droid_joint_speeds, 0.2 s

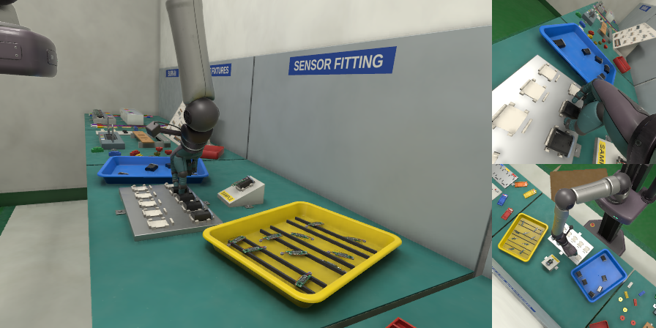R joints 18 73 -1 96 -120 -43 16, 428 -19 831, -1 0 -100, 1 100 0, 23, tips 15 21 124, 15 72 125, 7 45 63, -10 42 57, -22 42 51. Torso joints 864. Base. Camera 208 -797 1096, 46 86 -23, 89 -46 7

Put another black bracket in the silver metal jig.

[-0.01, -0.02, -0.01, 0.00, 0.00, -0.01, 0.02, 0.76, 0.000, 0.000, 0.000, 0.000, 0.000, 0.000, 0.000, 0.000, 0.010, 0.000, -0.005, 0.023, 0.000, -0.001, 0.011, 0.000, 0.000, 0.000, 0.00]
